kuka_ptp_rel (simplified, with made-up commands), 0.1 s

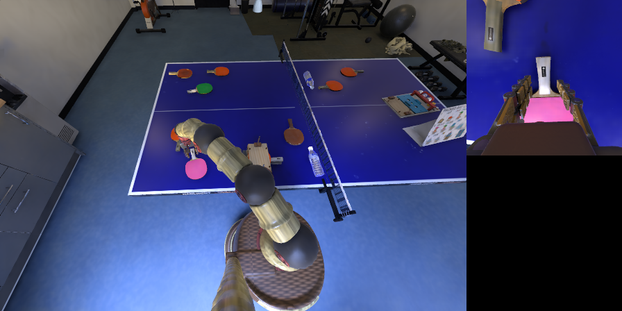R joints -37 60 24 50 -1 44 24, 636 461 50, 3 1 -100, 24 -97 0, 56. Torso joints 324. Base. Head -3 60. Camera 46 195 1037, 49 -3 -87, -5 -100 1

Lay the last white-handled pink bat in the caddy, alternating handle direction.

PTP_REL {A1 -0.01, A2 0.33, A3 -0.21, A4 -0.33, A5 0.00, A6 0.21, A7 0.01}
